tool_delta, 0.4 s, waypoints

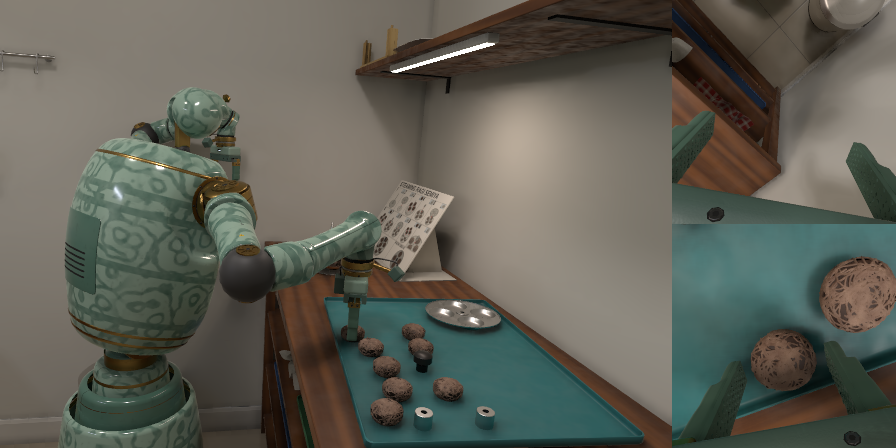R 62 420 994, 0 100 -1, -6 -1 -100, 66. L -363 209 1661, 0 100 0, -73 0 69, 110. Base. Camera 450, 1 19 98, 100 -6 0

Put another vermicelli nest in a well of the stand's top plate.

R500500500500501500478 L500500500 B500500500
